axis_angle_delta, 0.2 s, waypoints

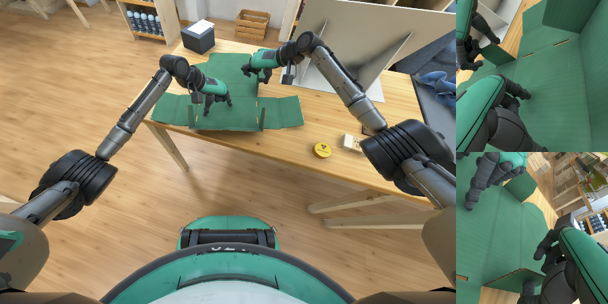R 694 -104 50, 32 8 -94, 33 93 19, 19, tips 17 23 106, 17 70 107, 6 44 73, -10 41 65, -21 39 59. L 576 34 14, 2 -1 -100, -43 90 -2, 65, tips 14 9 124, 14 -96 126, 6 -45 63, -10 -42 56, -22 -42 51. Base. Head 0 50. Camera 169 0 458, 45 0 -89, 0 -100 0

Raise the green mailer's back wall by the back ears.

right position: 0.4 -0.2 -0.4; rotation: -0.71 -0.01 0.70 2.9; gripper: 0.5; thumb: 0.1 1.1 -0.3; index: 0.2 -1.0 -0.4; middle: 0.0 0.0 -0.2; ring: 0.0 0.0 -0.2; little: 0.1 0.1 -0.3
left position: -0.1 0.3 -2.1; rotation: 0.42 0.91 0.03 1.1; gripper: 5.0; thumb: 0.1 -1.4 0.3; index: 0.1 0.8 0.2; middle: 0.0 0.0 0.1; ring: 0.0 0.0 0.0; little: 0.0 0.0 0.0
base: 0.0 0.0 0.0
head: 0.1 0.0
